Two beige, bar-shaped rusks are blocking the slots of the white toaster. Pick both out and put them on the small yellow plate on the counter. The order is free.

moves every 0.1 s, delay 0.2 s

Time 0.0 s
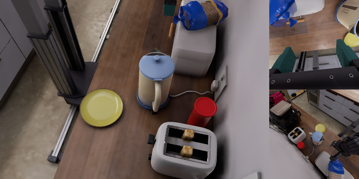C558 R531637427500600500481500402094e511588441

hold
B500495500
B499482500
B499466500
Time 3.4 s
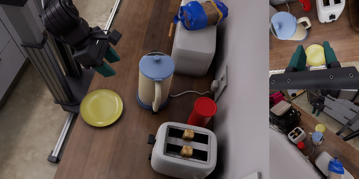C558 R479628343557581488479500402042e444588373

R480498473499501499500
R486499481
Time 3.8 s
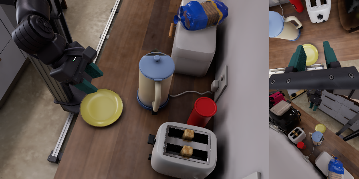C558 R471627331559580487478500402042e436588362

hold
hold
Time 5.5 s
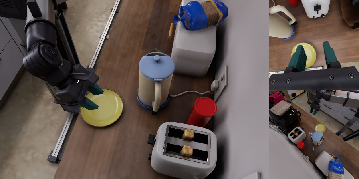C558 R470648330557581487478500402042e436610361

R500530500e501525500
R500529500e500525500
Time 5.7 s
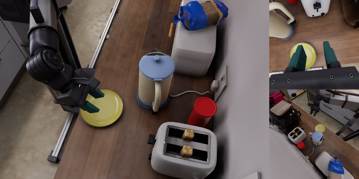C558 R470653330557581487478500402042e436615361

R500528500e500524500
R500528500e500524500
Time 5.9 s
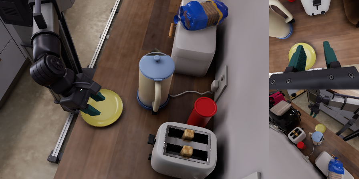C558 R470658330557581487478500402042e436620361

R500530500e500525500
R500529500e500525500
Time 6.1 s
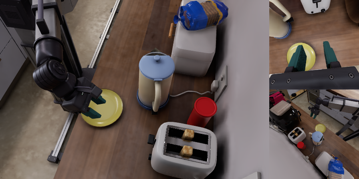C558 R470662330557581487478500402042e436623361

R500527500e499525500
R500522500e497524501
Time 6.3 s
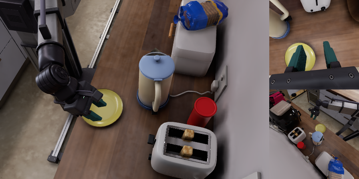C558 R470668330557581487478500402042e436630361

R500516500e498517500
hold
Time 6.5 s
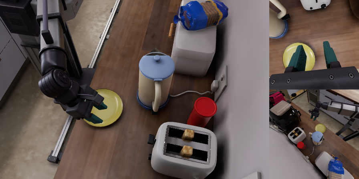C558 R470673330558581487478500402042e436635361

R500501500
hold
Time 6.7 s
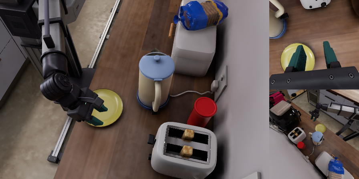C558 R470676330559580487478500402042e436637361

hold
hold
